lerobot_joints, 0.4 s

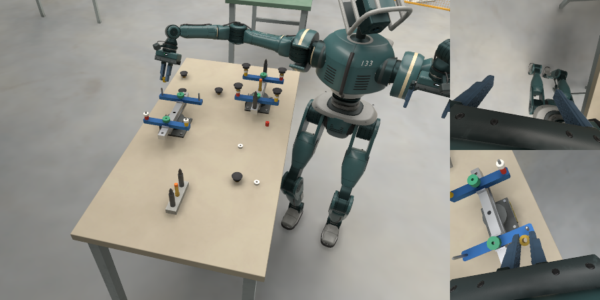R joints 92 94 -83 50 107 -77 129, 347 -757 178, 50 4 -87, 8 -100 1, 17. L joints 3 123 30 120 -45 97 -139, 289 300 344, 0 0 -100, 0 -100 0, 110. Torso joints 406. Base. Camera 1501 198 1065, -65 -36 -67, -49 87 1
{"right_j1.pos": 92.0, "right_j2.pos": 94.3, "right_j3.pos": -82.6, "right_j4.pos": 49.6, "right_j5.pos": 106.5, "right_j6.pos": -77.5, "right_j7.pos": 128.9, "right_grip.pos": 15, "left_j1.pos": 3.4, "left_j2.pos": 123.0, "left_j3.pos": 29.5, "left_j4.pos": 120.0, "left_j5.pos": -44.9, "left_j6.pos": 97.4, "left_j7.pos": -138.9, "left_grip.pos": 100, "t1.pos": 405.9, "forward.pos": 0.0, "left.pos": 0.0, "turn_left.pos": 0.0}

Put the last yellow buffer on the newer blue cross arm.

{"right_j1.pos": 91.9, "right_j2.pos": 94.2, "right_j3.pos": -82.5, "right_j4.pos": 49.4, "right_j5.pos": 106.1, "right_j6.pos": -76.8, "right_j7.pos": 129.9, "right_grip.pos": 0, "left_j1.pos": 3.4, "left_j2.pos": 123.0, "left_j3.pos": 29.5, "left_j4.pos": 120.0, "left_j5.pos": -44.9, "left_j6.pos": 97.5, "left_j7.pos": -138.9, "left_grip.pos": 100, "t1.pos": 405.9, "forward.pos": 0.0, "left.pos": 0.0, "turn_left.pos": 0.0}
